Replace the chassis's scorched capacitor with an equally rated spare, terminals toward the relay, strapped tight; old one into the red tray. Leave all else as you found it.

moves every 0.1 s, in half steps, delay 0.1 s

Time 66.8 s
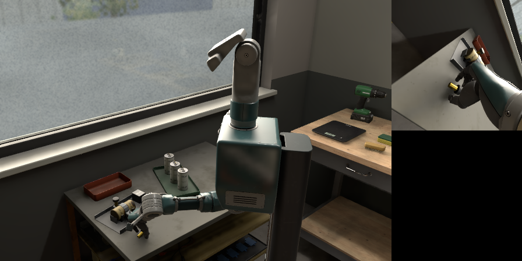C523 R447738553516597518424500565025t515519624i515574625m507545571r490540563l479539557e539696553

Rr500500502
R501496498
R501486498
R503476499497500503500
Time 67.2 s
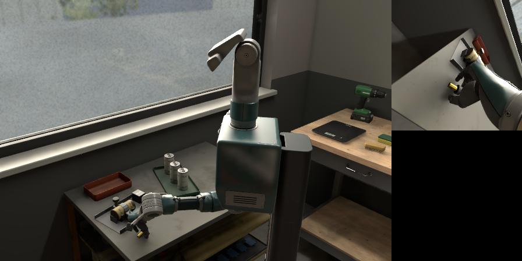C523 R447738553516597518424500565025t515519625i515575625m507544574r490541566l478539559e539696553

R506474502488502513500
R510480507476504524500
R513486511464504535500
R515492513455504543500
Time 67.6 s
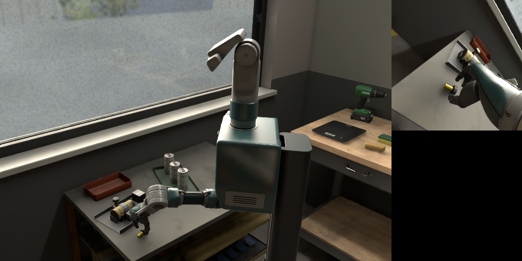C523 R448733554504600505426499567025t515519625i515575625m507544574r490541566l478539559e544695555

R517496514452504546500
R515498511453504544500
R513498511456504541500
R512500510463504537500
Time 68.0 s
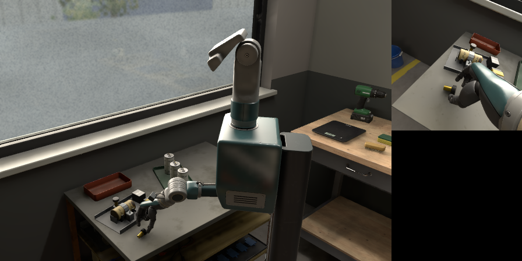C523 R450732556472591471428500569025t515519625i515575625m507544574r490541566l478539559e563689559

R508500507475502526500
R506500502484502516500
hold
R501500498
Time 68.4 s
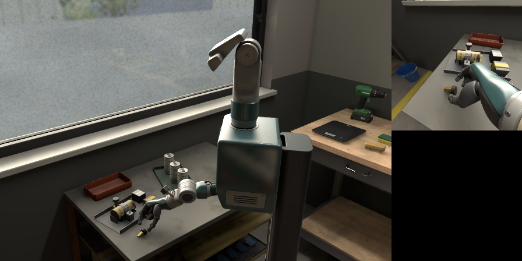C523 R451732557456579457430500571025t515519625i515575625m507544574r490541566l478539559e572684561

hold
hold
R499504497500494500500
R497508497500490500500
R494516498500488500500
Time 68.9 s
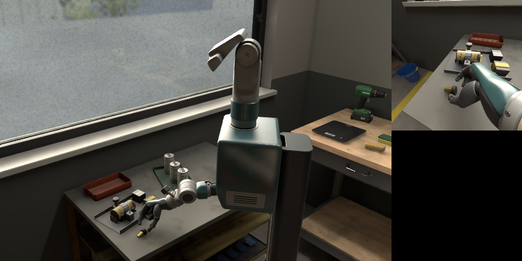C523 R451732557457579456428500570025t515519625i515575625m507544574r490541566l478539559e572684562

R496520499500486500500
R499520497
R501518498
R501512496
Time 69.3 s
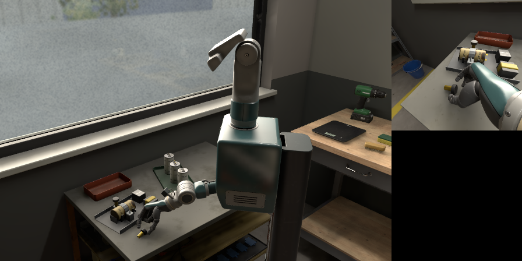C523 R450736557461579452423500564025t515519625i515575625m507544574r490541566l478539559e569682569

hold
hold
Rt500503500i500498500
Rt500509500i500492500
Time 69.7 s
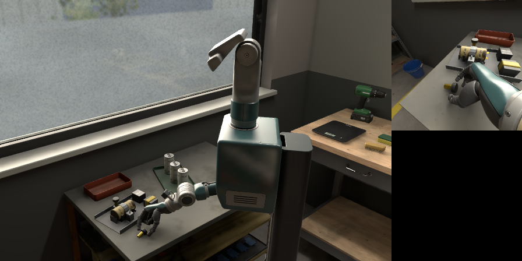C523 R450737556461579452423500564025t515520625i515575625m507544574r490541566l478539559e569682569

Rt499512500i500489500
Rt499512500i500489500
Rt500502499i500498499
Rt501505498i501494498m500500499r500500498l500500499
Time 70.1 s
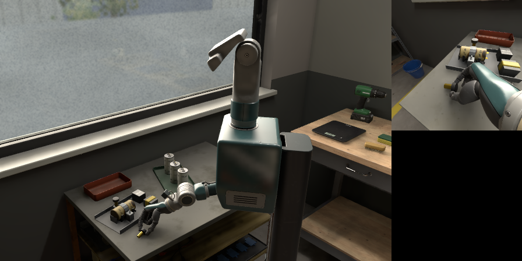C523 R450737557461579453423500564012t515529625i515567626m507544574r490541566l478539559e569682569

Rt501510496i502490496m500500497r500500497l501500497
Rt501512496i501489497
Rt501512496i501489497m500500497r500500497l501501497
Rt501512497m500500497r500500497l501501497
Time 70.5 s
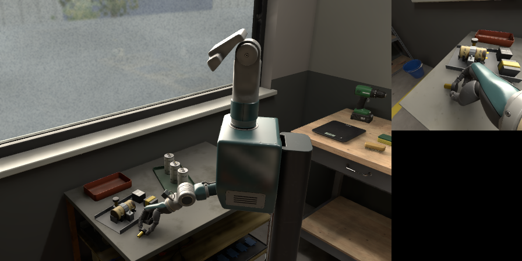C523 R450737557461579453423500564011t515529624i515566625m507544571r490541563l479539557e569682569

Rm500500497
Rm500500497r500500497l500500498
hold
Rm500500497r500501497l500500498
R501498498
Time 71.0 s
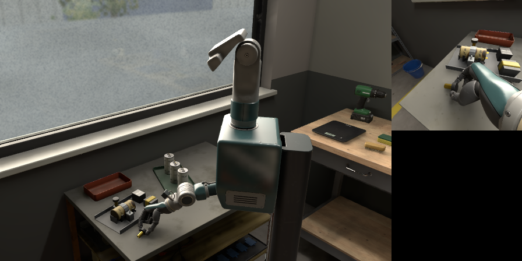C523 R450737557461579453423500564011t515529624i515566625m507544567r490541559l479540553e569682569

R501488498m500500497r500501498l500501499
R499478497504498499500
R497476497513494493500e493494517
R493476496523492488500m500501499r499501499l500501499e483500515
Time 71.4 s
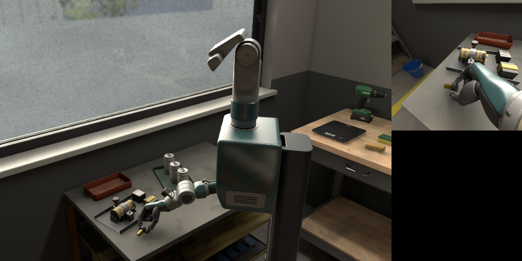C523 R450734557462580454422499563011t515529624i515566625m507544564r490542557l479541552e569682569

R490476497533490483500e474506511
R489476494540488481500e463510509
R489478494542488480500e457510510
R489480494542488480500e453512510
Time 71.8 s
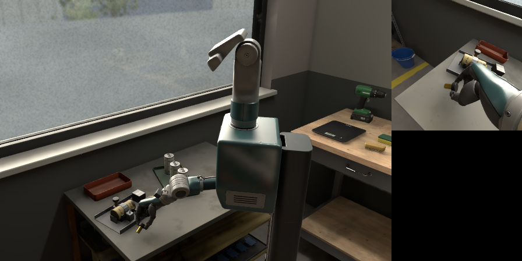C523 R449730557476593474417494556011t515529624i515566625m507545563r490542556l478541551e564683571

R489484494540488479500
R491488495541488477500
R489494494541488477500
R489498494542488480500
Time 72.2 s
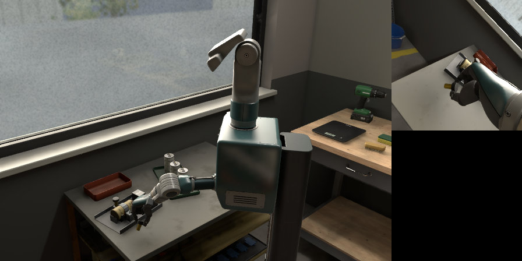C523 R447727557493600502411493546011t515529624i515566625m507545563r490542556l478541551e553686572

R489502494542488480500
R491504495540488479500
R491508495540488479500
R492510493540488479500
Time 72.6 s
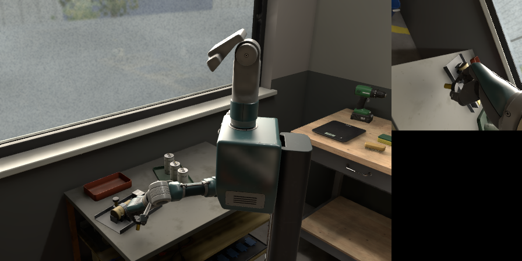C523 R445728557506594533406494535011t515529624i515566625m507545563r490542556l478541551e541689570

R492512493538488480500
R493512496533490483500
R495508496524494489500e471500497
R497504495514496494500e481498500
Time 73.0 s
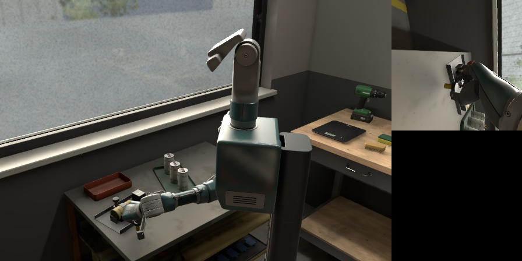C523 R443730558515581557404499526011t515529624i515566625m507545563r490542556l478541551e532691567

R501502498508498496500
hold
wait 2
R501500498
R501504498
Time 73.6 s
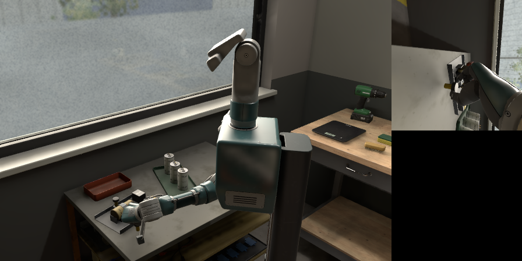C523 R443730558516577561403500525011t515529624i515566625m507545563r490542556l478541551e530691567

R501506498
R501508496
R503508497
R503508499
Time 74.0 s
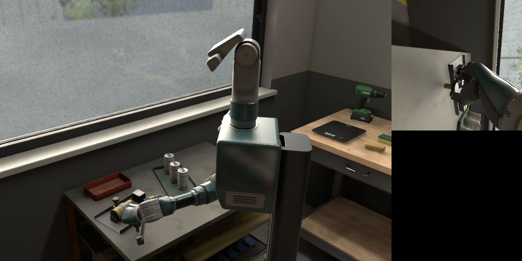C523 R443732558516577561403500525011t515529624i515566625m507545563r490542556l478541551e530691566

R503508499
R501508498
R501498498
hold
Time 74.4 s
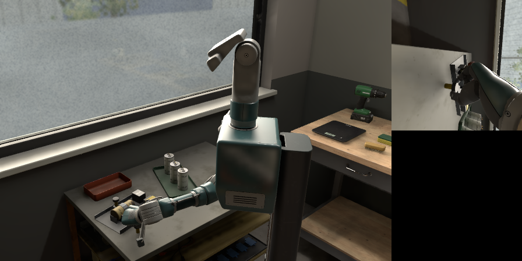C523 R443733558516577561403500525011t514529624i515566625m507545563r490542556l478541551e530691566

hold
hold
hold
hold
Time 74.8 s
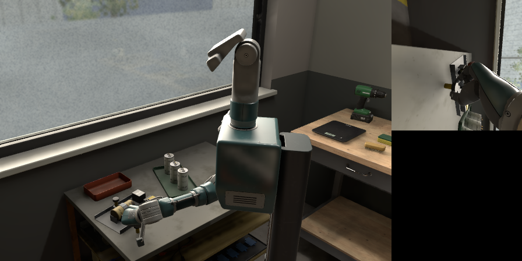C523 R443733558516577561403500525011t515529624i515566625m507545563r490542556l478541551e530691566

Rt501510498r500501499
Rt500505499i501495499
Rt500500499i500501500r500499500
Rt500499500r500499500
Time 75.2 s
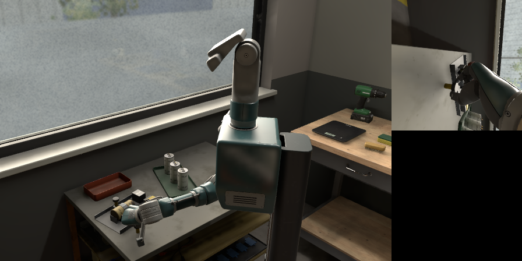C523 R443733558516577561403500525012t515529624i515566625m507545563r490543556l478541551e530691566

Rt500499500i500502500
Rt500498500i500502500
Rt500496500i500504500
Rt500494500i500505500m500499505r500498503l500499504
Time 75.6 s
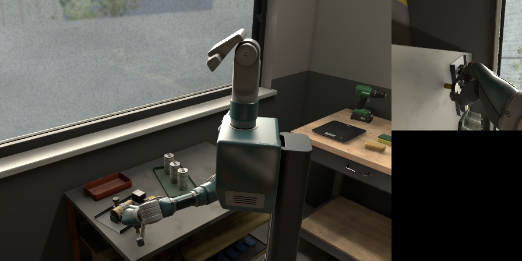C523 R443733558516577561403500525015t515527624i515569625m507545563r490542556l478541551e530691566

Ri500503500m500499506r500499506l500499503
Rt500496500m500500506r500499505l501498506
Rm499500506l500500503
Rm499500505r500500502l500500503
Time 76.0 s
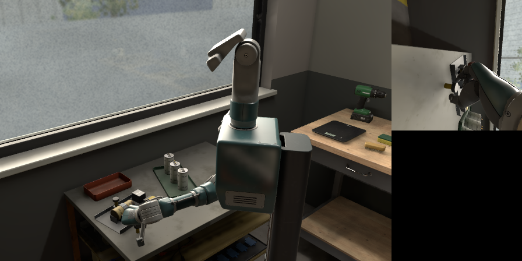C523 R443733558516577561403500525022t515521624i515573625m507544569r490541561l478540555e530691566

Ri500501500r500500502l500500502
Rm500500502r500500502
Rr500500502
R503490497r500500502l501500501
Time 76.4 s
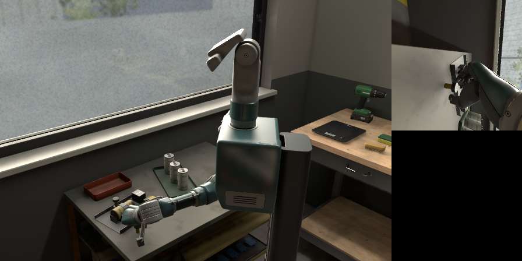C523 R443733558516577561403500525024t514520624i515574625m506544574r490540564l478540558e530691566

R503478497r500500502
R501466498497508503500
R500456500494522511500
R497450501493538517500
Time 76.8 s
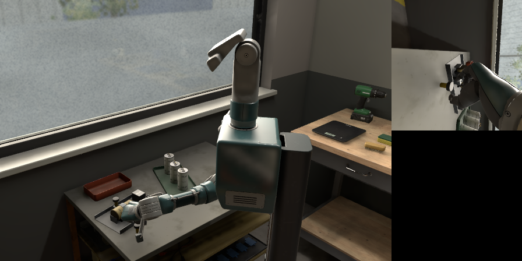C523 R443728558517579559404499529024t514520624i515574625m506544574r490540566l479540559e530691566

R495450503491550520500
R488458513490554524500
R481468526488556524500
R473480538488556524500e455502471
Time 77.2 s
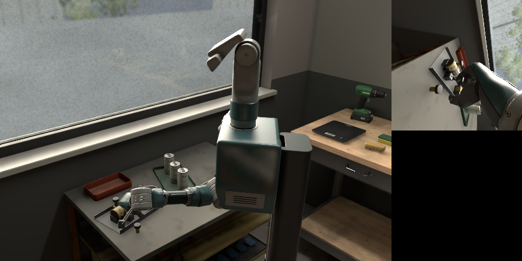C523 R441719560523586545423488562024t514520624i515574625m506544574r490540566l479540559e525694558

R466488548490556524500e449498476
R462494553490556524500e446494477
R460498553488556524500
R460500553488556526500
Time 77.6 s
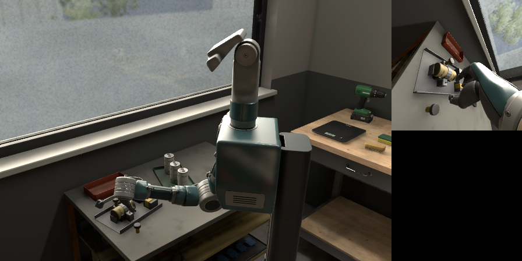C523 R433717570523594526458485590024t515520624i515574625m506544574r490540566l479540559e514694552

R462500553490556526500
R462498555490556524500
R462498555490556524500
R465498552491552522500
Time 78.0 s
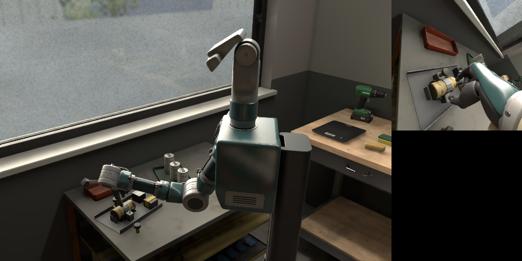C523 R424718581513599509502490600024t515520624i515574625m506544574r490540566l479540559e501690547

R469498547491546520500
R477498535493536517500
R485498522496522511500
R493498510498512506500
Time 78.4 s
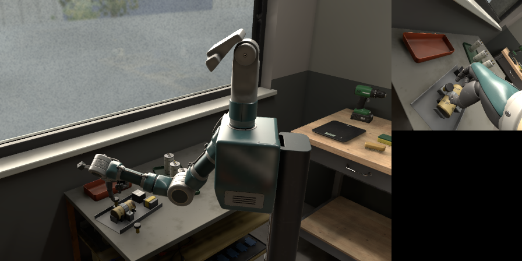C523 R417718590502600500534499594024t515520624i515574625m506544574r490540566l479540559e489683547

hold
hold
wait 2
Ri500500501
Rt500495501i501506502m500500507
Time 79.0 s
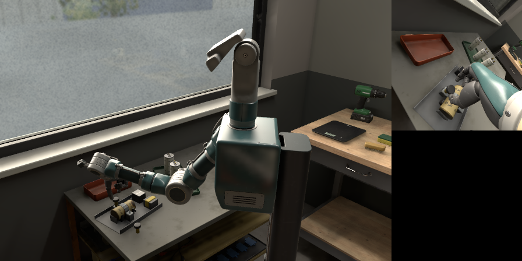C523 R416718591500600499537500593024t515520624i515574625m506544574r490540566l479540559e487682547

Rt500485502i502514502m499504525
Rt500475501i505524500m498528545
Rt501474498i508524497m500552541
Rt501482497i507516497m501552524
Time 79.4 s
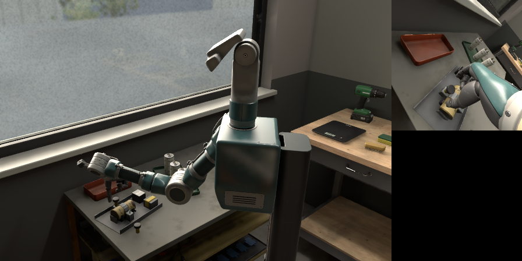C523 R416718591500600499537500593061t514500626i518595627m504557612r490540566l479540559e487682547

Rm502537506
Rt500497499m501517500
hold
R501500496t500503501i500496501m500495500
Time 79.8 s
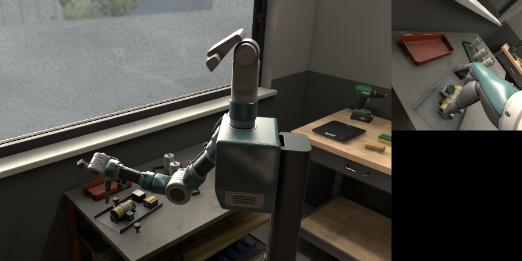C523 R416718591500600500537500593096t515488623i524605624m506605625r490540566l479540559e487682547

R501504496t500509501i500490501m500488500
R501510496t500514501i500488501m500488500
R501514496t500513501i500489500m500488500
R501514496t500511500i500490500m500488500
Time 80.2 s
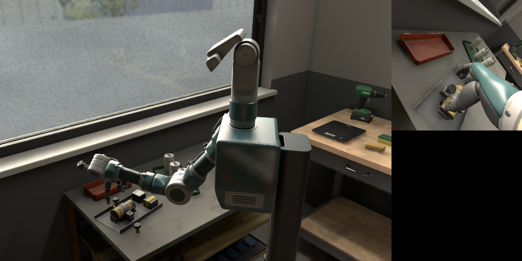C523 R416720591501600499537500593079t515499624i524594626m506594625r490540566l479540559e487682547

R501512496t500512500i500490500m500488500
R501512496t500512500i500490500m500488500
R501510496t500511500i500489500m500493500
R503508497t500508500i500496500m500495500
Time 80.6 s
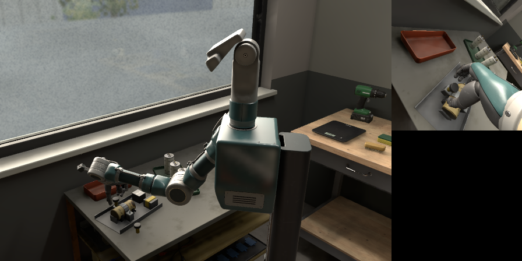C523 R416723590501600499537500593051t515513625i524581626m506578625r490540566l479540559e488682546

R503504499t500502500i500494500m500496500
Rt500503500
Rt500502499i500496499
Rt500500499i500499500
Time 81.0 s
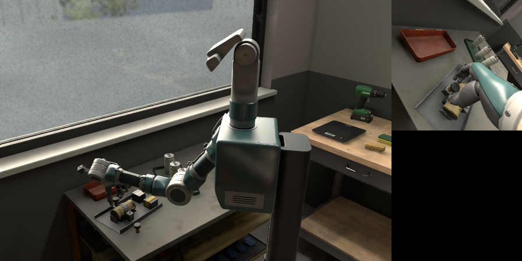C523 R416724590500600499537500593040t515519625i524574626m506574625r490540566l479540559e488682546

Rt500501500
hold
hold
R503496497
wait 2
R503500499502498501500t500501500i500497500m500499500
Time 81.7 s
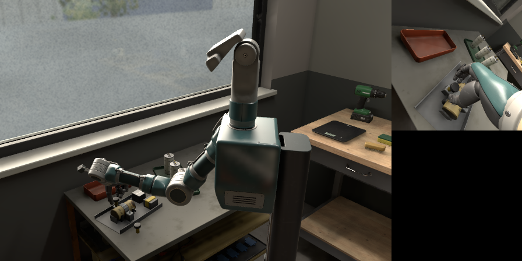C523 R416723590500600500537500593038t515520624i524574626m506573625r490540566l479540559e488682546

R503500499502494501500t500507500i500492500m500493500
R503498497500488500500t500512500i500487500m500488500
R501498496500482500500t500512500i500486500m500488500
R501498498500468500500t500510500i500495500e530514518
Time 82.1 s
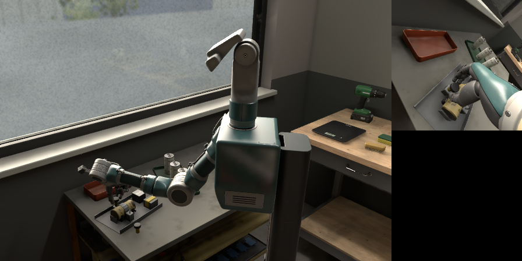C523 R416724590500600500532500595025t515526625i524566626m506567626r490540566l479540559e489683546

R501500496500448500500t500507498i499495498m500498498r500500499
R501500498500424500500t502517494i498491496m500494496r500500497l500500498e571524547
R501500498498404499500t502524490i497487494m500490494
R501500496498392499500t503523491r500500497l501500497e590510574
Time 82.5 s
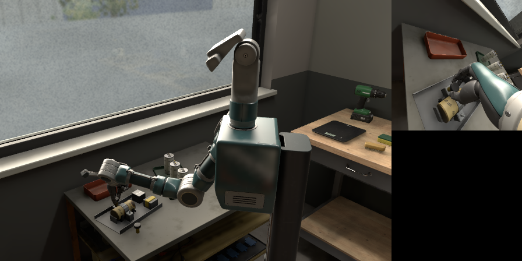C523 R416724590500600500495500600020t515529625i524564626m506564625r490540565l479540559e500688552

R501498496500388500500t503525491i497485495m500488495r500500497
R501498496500388500500l501501498
R499498496498390499500r500500497l500500498
R499498496498392499500
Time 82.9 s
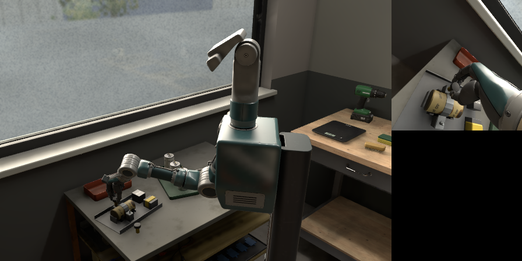C523 R416724590501600501424500564019t515530624i524564626m506564625r490540561l479540555e518687569

R501498498498394499500m499488496r500501497l500500498
R503500499498398499500
R502500501498402499500r500501498l500501498
R502500501498402499500
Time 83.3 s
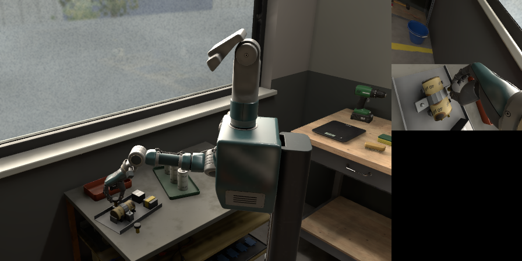C523 R416724590501600501400501490019t515529624i523563626m506563625r490541558l479540553e521676587

R502500501498400499500
R502500501498398499500m500490496r499501499l500501499
R502500501499394497500
R501500498499410497500
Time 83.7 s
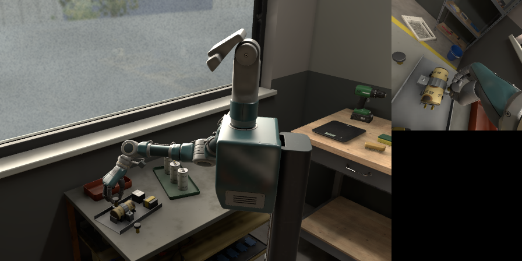C523 R416723590500600501433500425019t517529624i523564626m506563625r490541557l478541552e508668590

R503500499499452497500t500525491r500501499
hold
hold
R503498497501502498500t500520494i499488497m500492497
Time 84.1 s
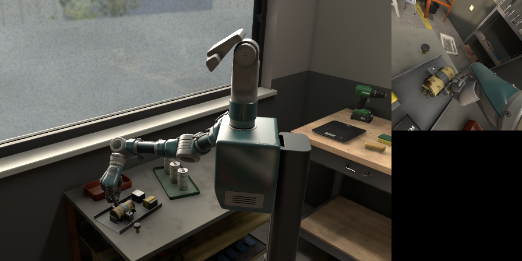C523 R415723590499600500469499405019t516529624i523564626m506563625r490542556l478542551e495662587

R503496499501506498500t500508498i500495499m500496499
R503494497500512500500t501500500i500501500m500500499
R505494497502520501500t501499500i499501500m500501500
R503492497502532501500t501498500i499502500m500501500
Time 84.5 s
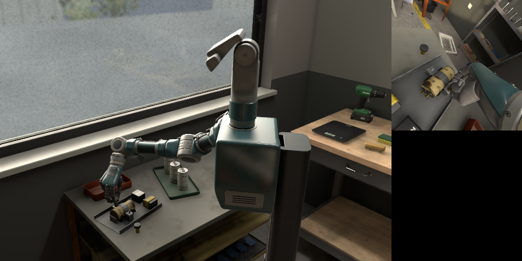C523 R415723590500600499465499406021t516528625i524564626m506564625r490543556l478542551e497663588

R503492497500546500500t501498500i499502500m500501500
R503494499500572500500t500495499i500506499m500504499r500499501l500500501
R503498497502594501500t499493500i500508499m500509499r500499504l501498503e580534504
R502496494501600503500i500506500m500507500l500499503e572554477
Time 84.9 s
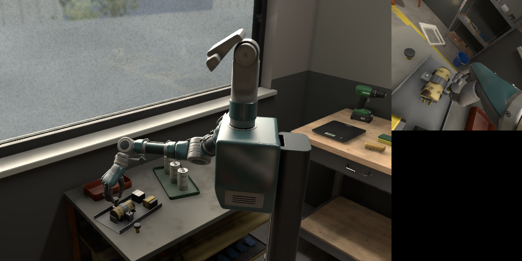C523 R416722591501600500433500425027t517525624i523568626m506567625r490542556l478542551e508667591

R500496494501602503500t499497500i500503500r500499507l501498505e554566450
R500500494499604502500l500499503
R499500496501604503500r500499505l500500503e516554436
R501500498502606501500r500500502l500500502
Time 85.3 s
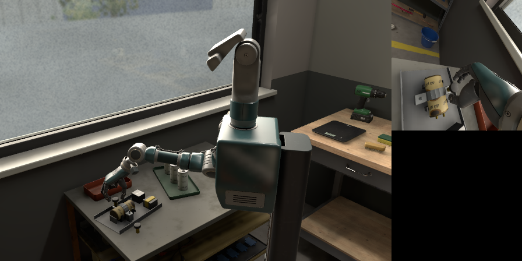C523 R416722590500600499400500492039t515520624i523574626m506574625r490541563l478539556e521679583

R501500496500610500500r500500502
R501498498502614501500l501500501
R501500498503614499500l501500501
R501502496503612499500e417504424
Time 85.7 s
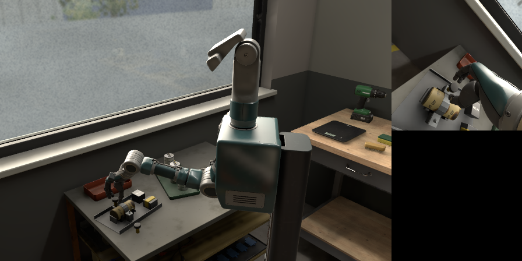C523 R416722591499600499426500567038t515520624i524574625m506574625r490540566l478539558e516689565

R502502494501612498500e413482458
R501502496501612498500e405468468
R502502501503612499500
R502502494503584499500
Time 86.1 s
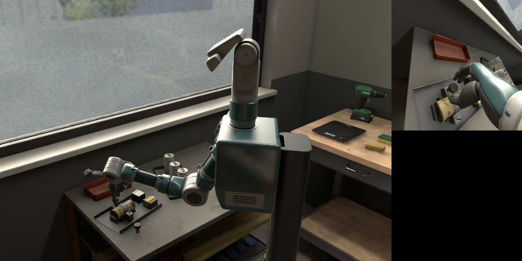C523 R416723591499600499500501600039t515520624i524574625m506574625r490540566l479539559e499687553

R501500490501538498500
hold
hold
Ri500499500m500499500
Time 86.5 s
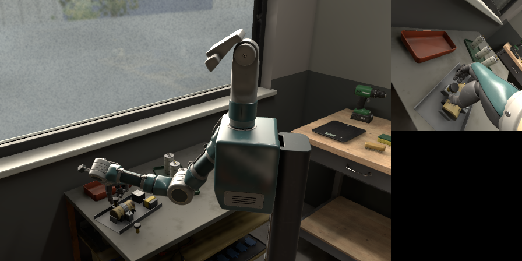C523 R416723590499600500537500593039t515520624i524574625m506574625r490540566l479539559e489683548

R499500496501492498500t500505500i500494500m500494500
R497500495501482498500t500511500i500488500m500488500
R499500496500466500500t500511500i500488500m500488500
R501498498500448500500t500510500i500494500m500495500
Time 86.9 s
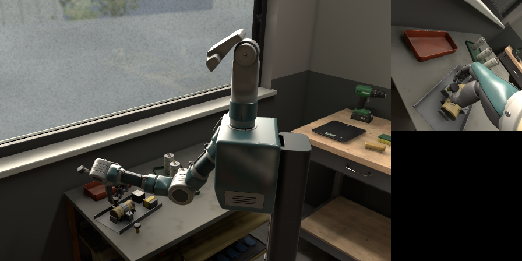C523 R416723590501600500530500595028t515525624i524568626m506568626r490540566l479539559e490683548

R501500496498422499500t500500499i500498499m500499499e569526541
R501500496498402499500t500506497i499497498m500497497r500500498l500500499
R503500497500390500500t501511496i499494497m500493496r500500497l500500497
R501500496500388500500i499493498
